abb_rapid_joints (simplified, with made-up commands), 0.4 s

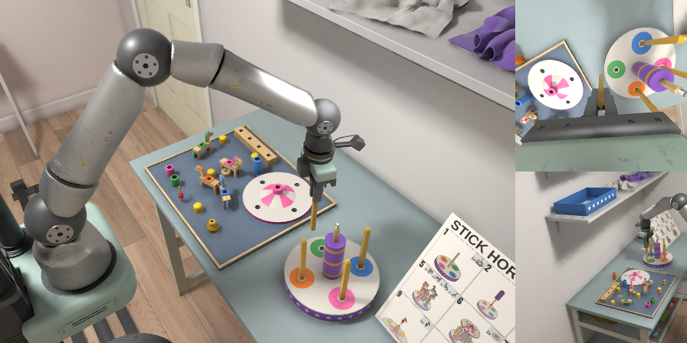R joints 7 35 -18 90 13 58 -9, 570 -189 959, 0 1 -100, -35 -94 -1, 10. Torso joints 502. Camera 55 -749 1708, 40 63 -67, 83 -56 -3
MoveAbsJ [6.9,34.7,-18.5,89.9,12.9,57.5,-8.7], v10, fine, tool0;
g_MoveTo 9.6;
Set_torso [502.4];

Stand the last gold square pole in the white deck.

MoveAbsJ [11.3,36.4,-19.0,88.6,13.4,57.0,-11.8], v150, fine, tool0;
g_MoveTo 0.0;
